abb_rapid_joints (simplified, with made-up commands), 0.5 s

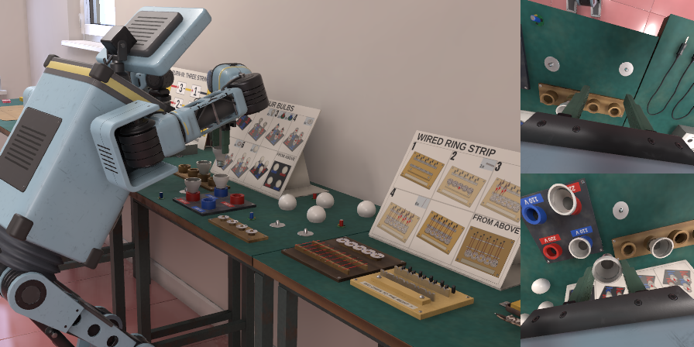R joints 139 2 -96 79 108 -88 79, 506 55 142, 0 1 -100, 7 100 1, 48. L joints 125 62 -76 123 99 -102 58, 426 283 133, 0 0 -100, 7 100 0, 62. Torso joints 323. Base. Camera -726 -1790 603, 58 78 -24, 80 -60 1
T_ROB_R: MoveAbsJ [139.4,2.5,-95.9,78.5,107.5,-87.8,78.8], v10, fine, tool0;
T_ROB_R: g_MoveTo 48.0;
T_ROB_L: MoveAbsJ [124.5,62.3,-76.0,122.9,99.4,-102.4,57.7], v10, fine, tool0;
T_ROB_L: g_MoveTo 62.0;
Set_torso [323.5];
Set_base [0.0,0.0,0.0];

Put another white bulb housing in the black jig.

T_ROB_R: MoveAbsJ [141.7,21.6,-96.2,100.2,108.0,-87.5,81.1], v300, fine, tool0;
T_ROB_R: g_MoveTo 40.3;
T_ROB_L: MoveAbsJ [124.5,62.2,-76.0,122.9,99.4,-102.5,57.7], v10, fine, tool0;
